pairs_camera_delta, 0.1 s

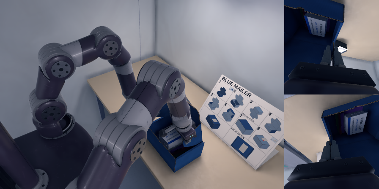R 194 199 903, 26 62 74, -47 -59 66, 6. L 69 91 1045, 51 42 75, -56 -50 66, 12. Base. Camera 951, -3 -75 -66

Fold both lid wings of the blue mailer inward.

R: position x=-2 y=+4 z=+1 rotation rx=+0.9 ry=+1.0 rz=-1.1 grip=-2 | L: position x=-3 y=+4 z=+2 rotation rx=+1.3 ry=+1.6 rz=-1.9 grip=-1 | base forward=+0 left=+0 turn_left=+0.0
